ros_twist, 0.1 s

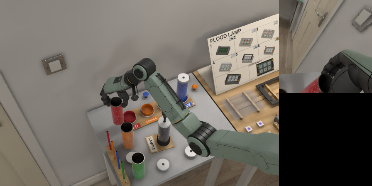R 627 448 199, 0 1 -100, 46 89 1, 46, tips 19 22 149, 31 87 150, 8 87 150, -13 49 71. Camera -217 495 1339, 60 -11 -79, -21 -98 -2

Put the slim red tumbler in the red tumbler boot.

twist: {linear: {x: 0.081, y: -0.161, z: -0.026}, angular: {x: 0.00, y: 0.00, z: 0.00}}
gripper: {position: 0.031}
thumb: {thumb_x: 0.000, thumb_y: 0.000, thumb_z: 0.000}
index: {index_x: 0.000, index_y: 0.000, index_z: 0.000}
middle: {middle_x: 0.000, middle_y: 0.000, middle_z: 0.000}
ring: {ring_x: 0.000, ring_y: 0.004, ring_z: -0.010}
